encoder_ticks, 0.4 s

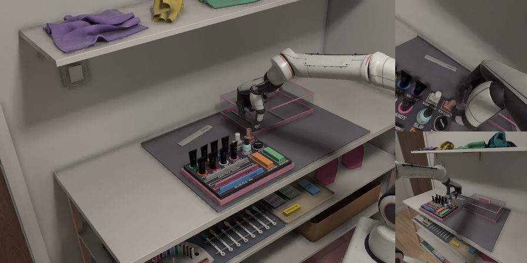R joints 15 -3 107 -23 45 6, 611 -155 131, 4 -1 -100, 89 -45 4, 26, tips 22 33 176, 22 100 178, 9 62 105, -14 57 94, -30 55 84. Torso joints 297. Base. Camera 47 1097 931, 45 -72 -52, -86 -51 -5
2220,2009,3261,1789,2558,2120,26,22,33,176,22,100,178,9,62,105,-14,57,94,-30,55,84,297,0,0,2048

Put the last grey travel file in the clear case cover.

2224,2008,3259,1799,2560,2112,26,21,33,176,22,99,178,9,62,105,-14,57,93,-30,55,84,297,0,0,2048
